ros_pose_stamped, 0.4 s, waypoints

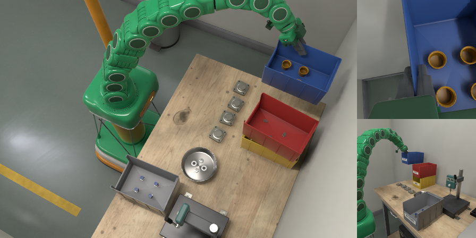R 764 329 1234, 63 -2 -78, -2 -100 1, 7. Camera 786 -539 2417, -24 32 -91, 89 46 -8
pose: {position: {x: 0.7640, y: 0.3293, z: 1.2342}, orientation: {x: 0.942, y: -0.010, z: 0.335, w: 0.007}}
gripper: {position: 0.0072}

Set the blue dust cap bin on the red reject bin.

pose: {position: {x: 0.7686, y: 0.2546, z: 1.2773}, orientation: {x: 0.939, y: 0.001, z: 0.343, w: 0.013}}
gripper: {position: 0.0000}
